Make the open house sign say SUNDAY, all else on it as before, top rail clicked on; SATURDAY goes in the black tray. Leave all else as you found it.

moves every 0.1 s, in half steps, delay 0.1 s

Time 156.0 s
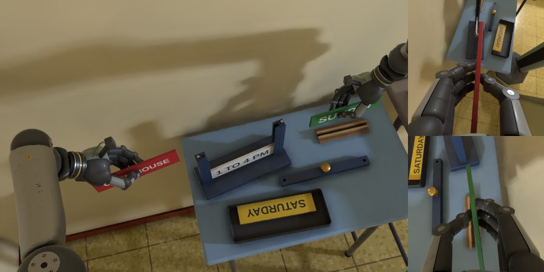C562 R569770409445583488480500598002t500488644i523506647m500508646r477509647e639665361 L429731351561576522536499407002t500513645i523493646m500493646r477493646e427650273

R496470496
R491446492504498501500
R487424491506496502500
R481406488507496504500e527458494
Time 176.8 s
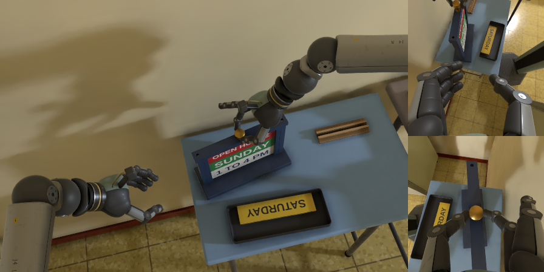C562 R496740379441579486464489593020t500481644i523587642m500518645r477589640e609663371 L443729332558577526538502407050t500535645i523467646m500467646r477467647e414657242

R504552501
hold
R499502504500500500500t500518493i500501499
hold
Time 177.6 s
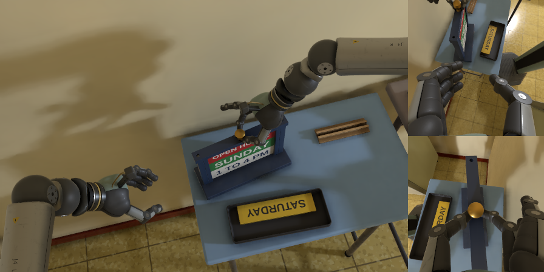C562 R497743379441580486464490593012t500485642i523585642m500514646r477589640e609664370 L442729333558577526538502407050t500535645i523467646m500467646r477467647e414657242

R500502500
Ri500495502
R501500499 L501500499
R503498497
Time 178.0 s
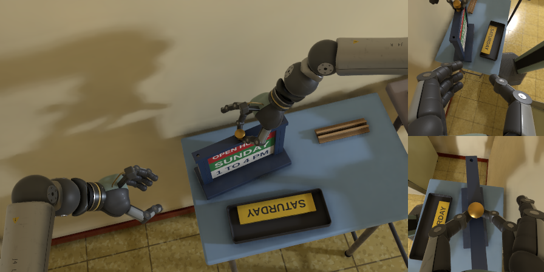C562 R497743379441580486464490593012t500485642i523580644m500514646r477589640e610664370 L442729333559577525538502407050t500535645i523467646m500467646r477467647e414657242

hold
R501496499
R501494499
hold
R501492499
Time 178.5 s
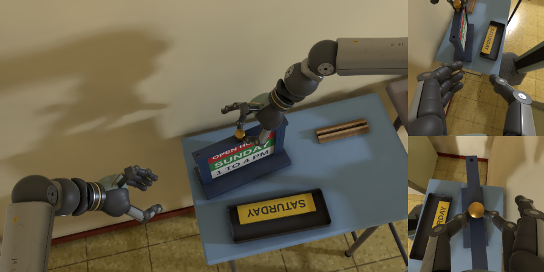C562 R497743379441580486464490593011t500486642i523578645m500515646r477589640e610664370 L442729333559577525538502407050t500535645i523467646m500467646r477467647e414657241

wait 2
R501496499t500510496m500482491
R501500499t500501500m500501500
Rt500499500
Rm500501500
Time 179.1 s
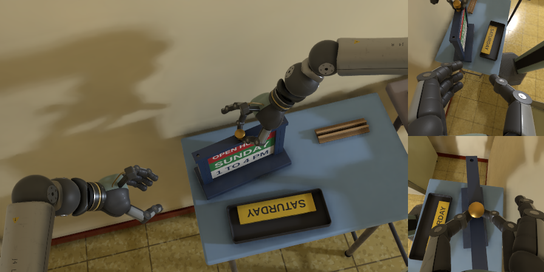C562 R497743379441579486464489593013t500485642i523578645m500516646r477589640e610664370 L442729333558577525538502407050t500535645i523467646m500467646r477467647e414657241

Rt500499500m500501500
Rt500498500m500501500
R500490497t500494500i500502499m500506500r500501499
R503474497t500487501i500512494m500510500r500507495
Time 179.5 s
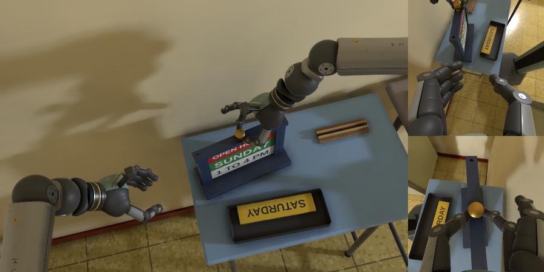C562 R497743379441580486464489593016t500483643i523578645m500517646r477588640e610664370 L442729333559577525538502407050t500535645i523467646m500467646r477467647e414657241

R504448496t500481502i500517491m500514500r500511492
R512430492t500478501i500516490m500514500r500511491
R538436475t500484501i500512492m500512500r500505495e538466499
R565450459t500488501i500507494m500511500r500504497
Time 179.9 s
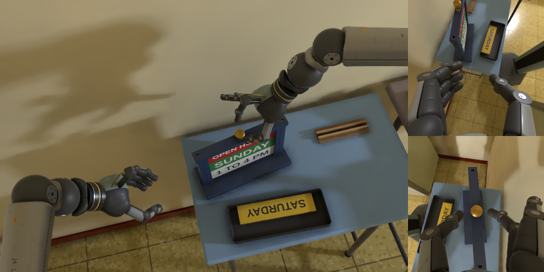C562 R499731378441579487464489593050t500464644i523595636m500532647r477597634e613661371 L442729333559577525538502407050t500535645i523467646m500467646r477467647e414657241

R583464451t500493500i500508493m500509500r500507494
R589470448t500496500
R589474448i500504496r500504496
R583476448i500504496
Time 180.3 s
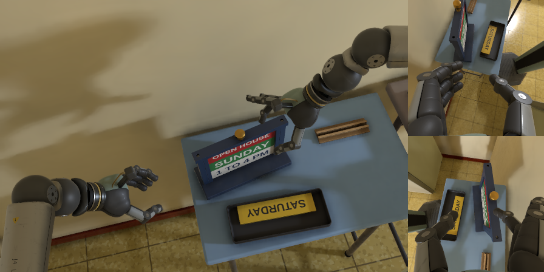C562 R517724367441580487464489593068t500456645i523600632m500542647r477602630e630655366 L442729333559577525538502407050t500535645i523467646m500467646r477467647e414657241

R578476451m500501500
R571478456i500502498
R550484467
R529490480
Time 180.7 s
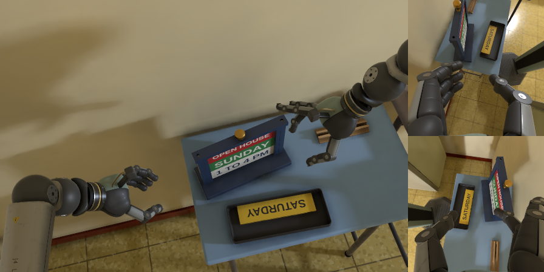C562 R533719358441580487464489593069t500455645i523599633m500542647r477602629e648652357 L442729333559577525538502407050t500535645i523467646m500467646r477467647e414657242

R514496491
Ri500502498
hold
hold
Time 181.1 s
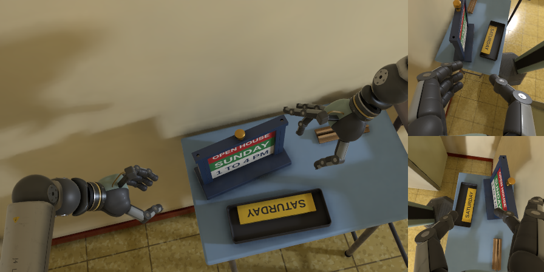C562 R535718356441580486464489593069t500455645i523597634m500543647r477602629e651651355 L442729333559577525538502407050t500535645i523467646m500467646r477467647e414657242

hold
hold
hold
hold
Ri500504497
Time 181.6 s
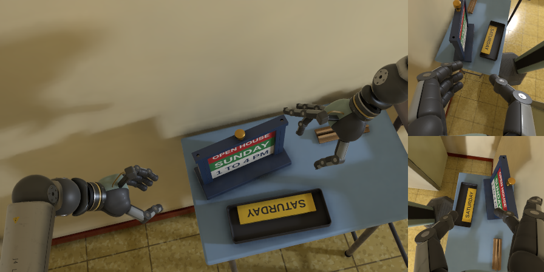C562 R535718356441580486464489593070t500455645i523596635m500543647r477602629e651651355 L442729333558577525538502407050t500535645i523467646m500467646r477467647e414657242

hold
Ri500504496
Ri500504496
Ri500504496
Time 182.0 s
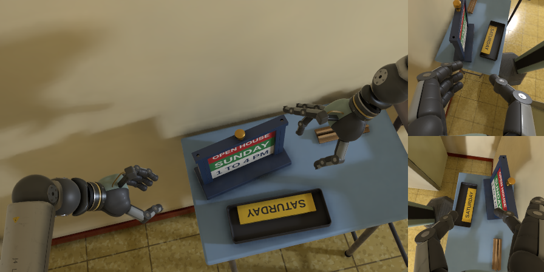C562 R535718356441580486464489593070t500455645i523598633m500543647r477602629e651651355 L442729333559577525538502407050t500535645i523467646m500467646r477467647e414657242

hold
hold
hold
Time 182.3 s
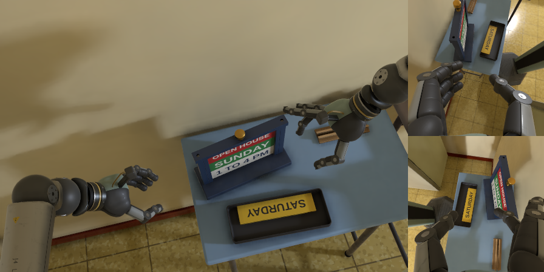C562 R535718356441580486464489593070t500455645i523598633m500543647r477602629e651651355 L442729333559577525538502407050t500535645i523467646m500467646r477467647e414657242

Ri500502498
hold
hold
Ri500506495
hold
Ri500507494
Ri500503497
done
